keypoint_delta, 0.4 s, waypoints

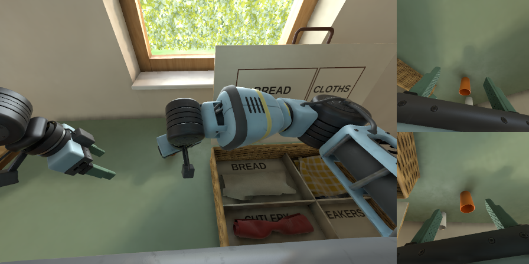R -67 355 266, -20 90 38, -88 0 -47, 85. L -265 325 196, 22 96 19, -67 1 74, 85. Base. Head -3 46. Camera 535, 0 72 70, 100 0 0

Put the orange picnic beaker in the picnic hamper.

R434576590523495500508495536 L500500500 B500500500 E501499
